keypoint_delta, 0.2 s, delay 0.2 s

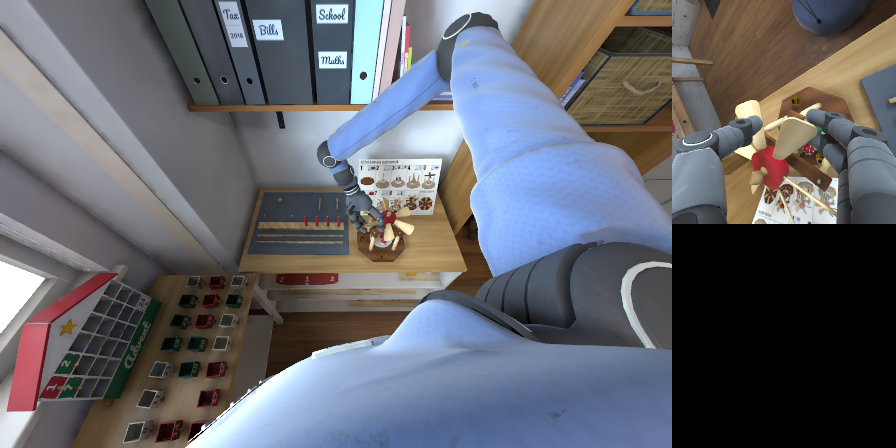R 150 762 551, 47 83 -30, -70 56 45, 56, tips 0 -40 177, 15 38 178, -15 38 178. Base. Head -23 53. Camera 974, 0 80 60, 100 0 0

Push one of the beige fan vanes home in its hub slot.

R501498496506498504497503504t500500500i500500500m500500500 B500500500 E501500
